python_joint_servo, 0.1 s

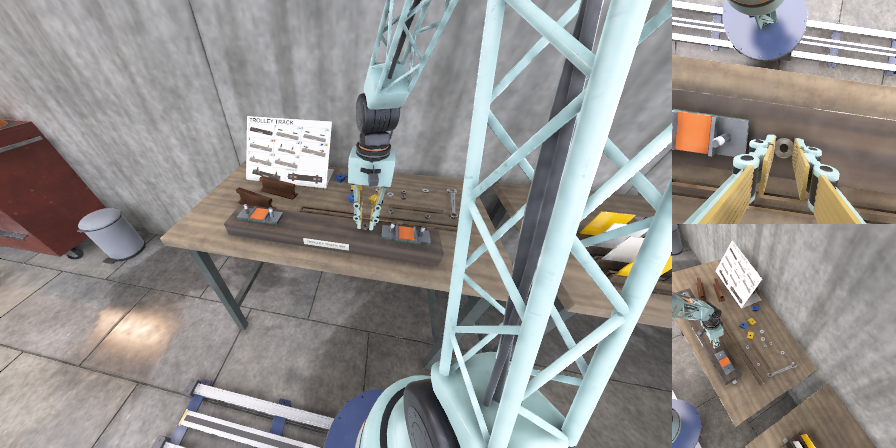R joints 11 17 128 -1 36 21, 560 -104 104, 0 -1 -100, 51 86 -1, 27. Torso joints 10. Base. Head -20 42. Camera 59 182 597, 70 -25 -67, -34 -94 0
arm.servo_j([0.186, 0.291, 2.228, -0.021, 0.623, 0.366])
arm.gripper.move(0.027)
torso.move(0.010)
base.move(0.000, 0.000, 0.000)
head.move(-0.344, 0.727)

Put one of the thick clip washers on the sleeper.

arm.servo_j([0.191, 0.304, 2.238, -0.001, 0.599, 0.346])
arm.gripper.move(0.000)
